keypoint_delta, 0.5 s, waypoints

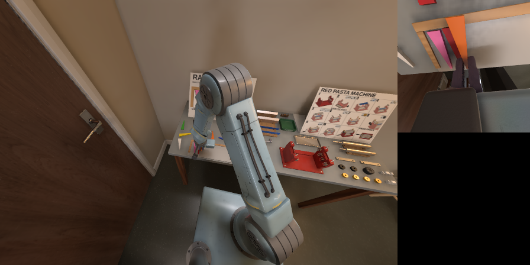R 11 682 397, 1 99 12, 99 0 -12, 7. Camera 724, 0 80 60, 100 0 0

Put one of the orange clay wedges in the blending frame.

R509503480508501499493501501
